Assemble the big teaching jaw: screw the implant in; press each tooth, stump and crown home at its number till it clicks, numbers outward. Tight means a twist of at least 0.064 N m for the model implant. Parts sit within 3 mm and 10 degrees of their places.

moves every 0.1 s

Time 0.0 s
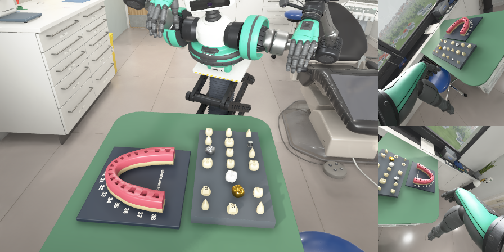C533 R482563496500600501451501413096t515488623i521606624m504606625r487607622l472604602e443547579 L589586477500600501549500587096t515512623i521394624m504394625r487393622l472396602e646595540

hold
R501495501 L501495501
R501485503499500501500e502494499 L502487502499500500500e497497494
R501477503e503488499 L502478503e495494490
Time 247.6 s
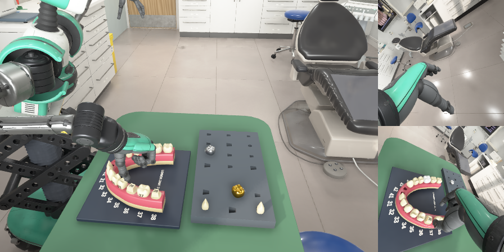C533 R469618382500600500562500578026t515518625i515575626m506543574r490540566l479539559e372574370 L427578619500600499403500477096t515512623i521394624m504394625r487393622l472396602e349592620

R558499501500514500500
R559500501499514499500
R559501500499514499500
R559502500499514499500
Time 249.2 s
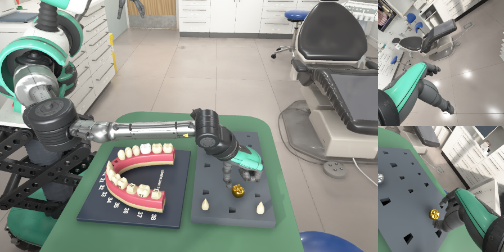C533 R532629382500600500594500534026t515518625i515575626m506543574r490540566l479539559e427584380 L427578619500600499403500477096t515512623i521394624m504394625r487393622l472396602e349592620

R500503499500499500500
R500507498
R500512499
R500514499
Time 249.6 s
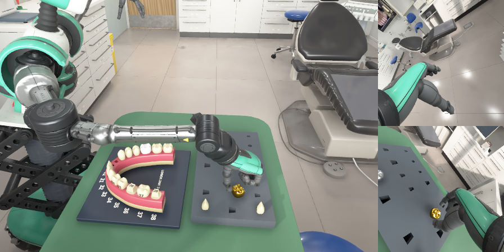C533 R532632382500600500594500535026t515518625i515575626m506543574r490540566l479539559e427584380 L427578619500600499403500477096t515512623i521394624m504394625r487393622l472396602e349592620

R500512500
R500508500e501499500
R500505500e500497500
hold
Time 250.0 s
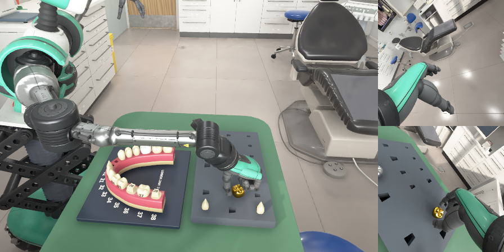C533 R532636382500600500594500535026t515518625i515575626m506543574r490540566l479539559e427584380 L427578619500600499403500477096t515512623i521394624m504394625r487393622l472396602e349592620

hold
Rt500504500i500496500
Rt500506500i500494500
Rt500506500i500494500
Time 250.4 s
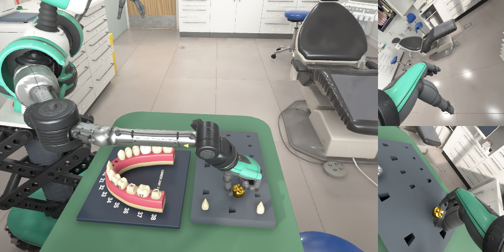C533 R532636382500600500594500535021t515521625i515572626m506543574r490540566l479539559e427584380 L427578619500600499403500477096t515512623i521394624m504394625r487393622l472396602e349592620

Rt500506500i500494500
Rt500506500i500494500
Rt500506500i500494500
Rt500505499i500495499
Rt501512496i501488496m500500498r500500498l500500499
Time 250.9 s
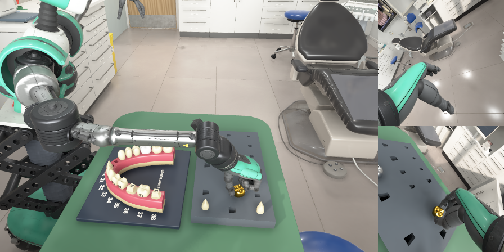C533 R532636382500600500594500535014t515526625i515567626m506543574r490540566l479539559e427584380 L427578619500600499403500477096t515512623i521394624m504394625r487393622l472396602e349592620

Rt502519494i503481494m500500497r500500497l501500497
Rt502521493i503480493m500500497r500500497
R499498500t502521493i503480493m500500497r500500497l501501497
R499492500500503500500m500500497r500500497
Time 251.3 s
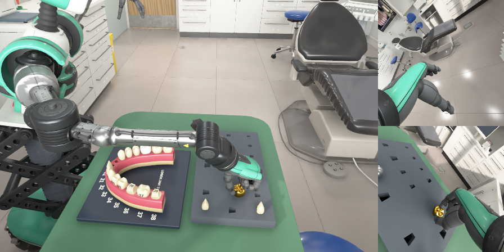C533 R532636382500600500594500535012t515528624i515566625m506543570r490540562l479539556e427584380 L427578619500600499403500477096t515512623i521394624m504394625r487393622l472396602e349592620

R499485500500508500500m500500497r500500497l500500498
R496481500500513500500m500500497r500500497l500500498
R493479500500517500500
R490479499500519500500t501520494m500500497r500501497l500501498
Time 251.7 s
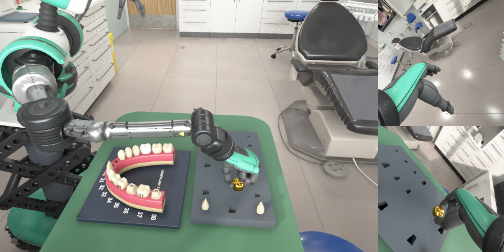C533 R531629382500600500598500519012t515528624i515566625m506543567r490540559l479540554e423582377 L427578619500600499403500477096t515512623i521394624m504394625r487393622l472396602e349592620

R487481499500520500500
R484483499500520500500
R482485499500520500500m500501498r499501499l500501499
R481487499500520500500
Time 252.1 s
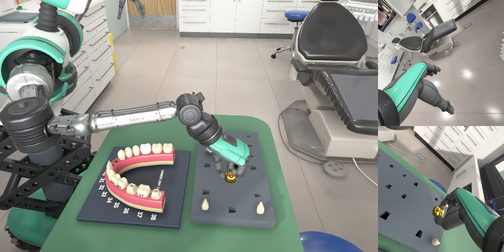C533 R525622381500600500600500491012t515528624i515566625m506544564r490541557l479541552e416580374 L427578619500600499403500477096t515512623i521394624m504394625r487393622l472396602e349592620

R479489499500520501500
R478492499500520501500i504479493m500501499r500501499
R478494499500520501500
R478496499500520500500
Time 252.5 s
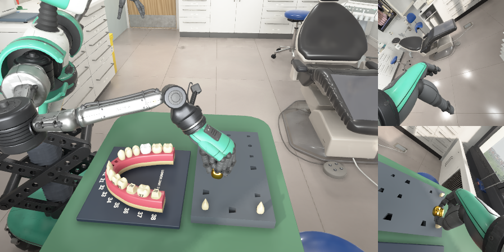C533 R516618381500600500593500464013t515528624i516566625m506545562r490542556l478541551e409579371 L427578619500600499403500477096t515512623i521394624m504394625r487393622l472396602e349592620

R477497499500520500500
R477498499500520501500
R477499499500520501500
R477500499500519501500
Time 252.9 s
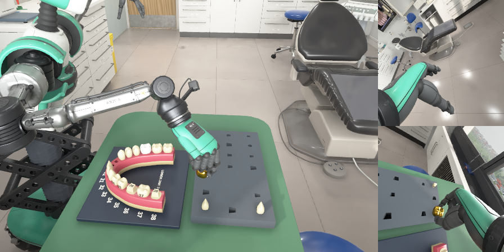C533 R507617380501600500579500439013t514528624i517566626m506545562r490542556l478541551e405578370 L427578619500600499403500477096t515512623i521394624m504394625r487393622l472396602e349592620

R476500499500519501500
R477500499500520501500
R477500499500520501500t503520494r500501500
R477500500500519501500
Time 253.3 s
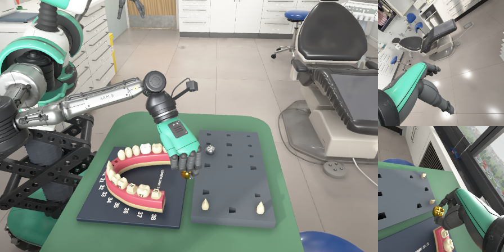C533 R497617380500600500559500419013t514528624i517566626m506545562r490543556l478541551e402577370 L427578619500600499403500477096t515512623i521394624m504394625r487393622l472396602e349592620

R477500499500519501500e497504498
R477500499500520501500e497502500
R477500499500520500500e499501500
R476501500500520501500
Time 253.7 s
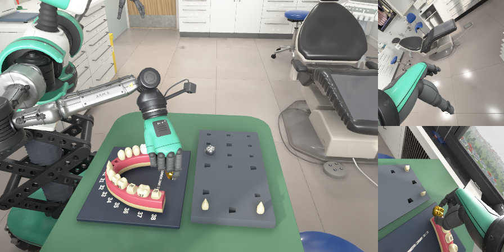C533 R488617380501600500535499406013t515528624i517566626m506545562r490543556l478541551e400577369 L427578619500600499403500477096t515512623i521394624m504394625r487393622l472396602e349592620

R477499499500520501500
R477499499500520501500
R477500499501519501500
R477501499501519501500
